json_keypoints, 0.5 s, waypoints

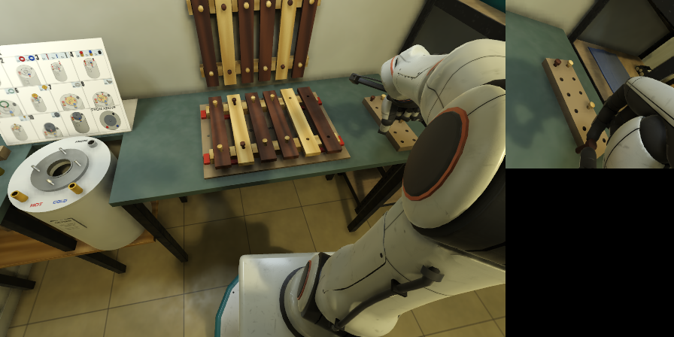R 523 -296 94, -5 -14 -99, 69 -72 7, 1, tips 24 50 154, 26 82 156, 9 63 90, -14 59 80, -31 59 72. Camera 13 153 604, 58 -2 -81, -3 -100 0
{"arm": {"points": [528.0, -278.7, 212.5, 515.2, -288.2, 93.1, 529.9, -303.5, 94.6], "thumb": [24.5, 49.7, 153.8], "index": [25.7, 81.6, 156.0], "middle": [9.1, 63.1, 89.8], "ring": [-14.4, 59.1, 80.0], "little": [-30.9, 59.0, 72.5]}}

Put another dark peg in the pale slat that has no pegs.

{"arm": {"points": [526.7, -160.2, 210.0, 513.5, -168.9, 90.6, 527.4, -183.3, 91.8], "thumb": [25.6, 57.8, 150.6], "index": [26.8, 74.2, 152.6], "middle": [9.2, 64.0, 88.8], "ring": [-14.3, 60.9, 79.1], "little": [-30.3, 59.0, 72.3]}}
